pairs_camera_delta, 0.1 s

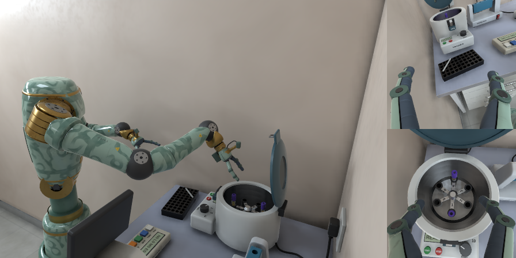R 149 144 849, 59 81 1, -37 27 -89, 65, tips 0 -38 97, 0 37 97. L -181 91 1084, 76 52 -39, -64 51 -58, 83, tips 0 50 96, 0 -49 97. Camera 628, 1 -95 -33

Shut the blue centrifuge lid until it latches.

R: position x=+8 y=-33 z=-16 rotation rx=-3.7 ry=+4.1 rz=-7.3 grip=+1 thumb thumb_x=+0 thumb_y=+0 thumb_z=+0 index index_x=+0 index_y=+1 index_z=+0 | L: position x=+0 y=+0 z=+0 rotation rx=+0.0 ry=+0.0 rz=-0.1
